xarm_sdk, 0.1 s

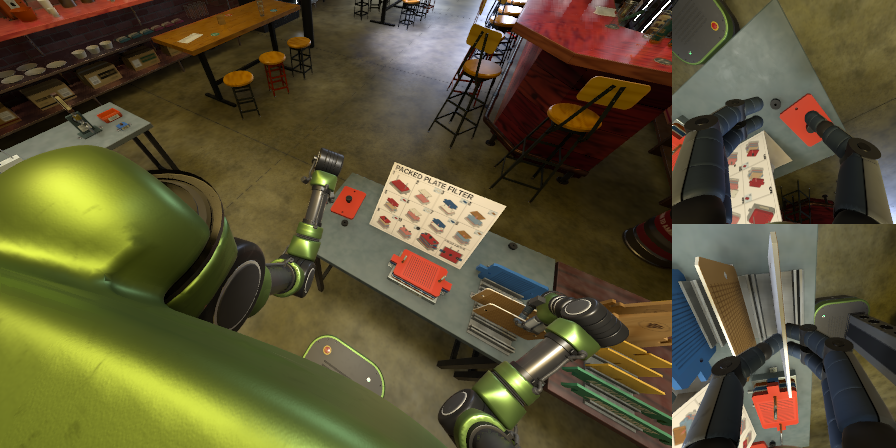R 512 -387 171, -9 0 -100, -100 0 9, 0, tips 0 -7 144, 12 7 146, -12 7 146. L 573 385 232, 0 0 -100, 64 77 0, 46, tips 0 32 146, 12 -31 147, -12 -31 147. Base. Camera 94 37 920, 47 29 -84, 53 -85 0
right.set_servo_cartesian([512.3, -386.7, 171.4, 175.0, -0.1, -90.0])
right.set_gripper_position(0)
right.move_thumb(0.0, -7.4, 143.9)
right.move_index(11.5, 6.8, 146.3)
right.move_middle(-11.5, 6.9, 146.0)
left.set_servo_cartesian([573.1, 385.1, 232.4, -180.0, 0.1, 140.2])
left.set_gripper_position(309)
left.move_thumb(0.0, 32.2, 145.6)
left.move_index(11.5, -30.7, 146.6)
left.move_middle(-11.5, -30.7, 146.6)
base.move(0.0, 0.0, 0.0)

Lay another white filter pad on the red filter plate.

right.set_servo_cartesian([511.7, -378.4, 247.7, 174.9, 0.0, -90.1])
right.move_thumb(0.0, 19.1, 126.1)
right.move_index(11.5, -17.2, 133.4)
right.move_middle(-11.5, -17.1, 133.0)
left.set_servo_cartesian([572.9, 385.3, 232.4, -180.0, 0.1, 140.2])
left.set_gripper_position(310)
left.move_thumb(0.0, 32.5, 145.8)
left.move_index(11.5, -31.1, 146.6)
left.move_middle(-11.5, -31.1, 146.6)
base.move(0.1, 0.0, 0.0)
